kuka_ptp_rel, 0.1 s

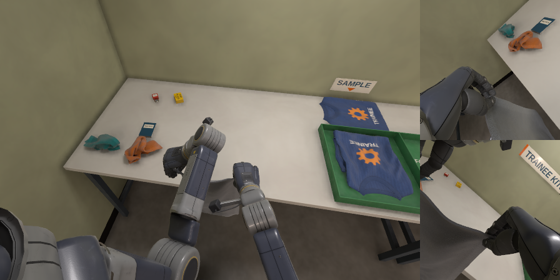R joints 37 -9 -62 100 -26 -36 20, 477 -15 261, 39 9 -91, 89 20 40, 0, tips 15 38 125, 20 51 126, 3 49 126, -12 47 122, -28 49 110. L joints -45 30 39 79 -57 -102 85, 479 189 263, 0 0 -100, -6 -100 0, 0, tips 14 -44 122, 21 -57 125, 4 -57 125, -13 -53 122, -27 -53 109. Torso joints 834. Base. Head 10 50. Camera 109 13 890, 63 11 -77, 17 -98 0

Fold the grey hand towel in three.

R: PTP_REL {A1 -0.37, A2 0.25, A3 0.13, A4 0.08, A5 -0.04, A6 -0.25, A7 0.30}
L: PTP_REL {A1 0.05, A2 0.01, A3 0.00, A4 0.12, A5 -0.02, A6 -0.04, A7 -0.15}
SET_torso({t1 -2.0})
